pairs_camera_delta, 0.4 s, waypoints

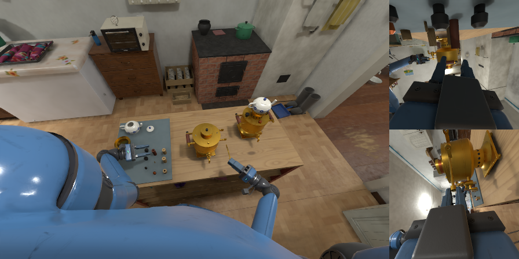R 195 173 750, -74 -56 38, 0 56 83, 12. L -286 125 856, 90 -10 43, -25 -92 31, 38. Base. Head 14 56. Camera 881, 0 -56 -83

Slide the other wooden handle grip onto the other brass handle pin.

R: position x=+0 y=+0 z=+0 grip=-12 | L: position x=-11 y=+32 z=+44 rotation rx=-11.9 ry=+2.6 rz=-15.1 | base forward=+0 left=+0 turn_left=+0.0
